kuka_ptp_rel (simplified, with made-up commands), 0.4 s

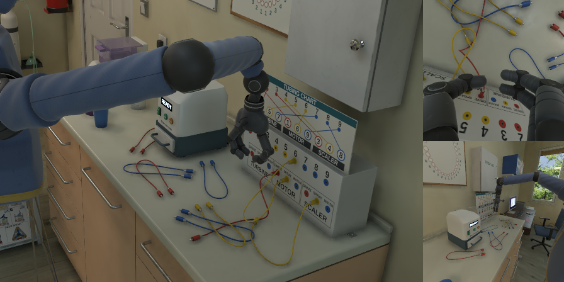R joints 120 41 -120 101 -74 20 29, 790 -271 1066, 2 5 -100, -48 88 3, 25, tips 0 -25 158, 15 22 160, -15 22 160. Torso joints 685. Base. Camera 79 -1747 1909, 33 84 -44, 94 -34 5

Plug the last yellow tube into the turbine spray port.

PTP_REL {A1 2.71, A2 2.79, A3 -3.99, A4 5.18, A5 -0.37, A6 4.87, A7 -34.96}
GRIP(23.6)
SET_torso({t1 2.1})
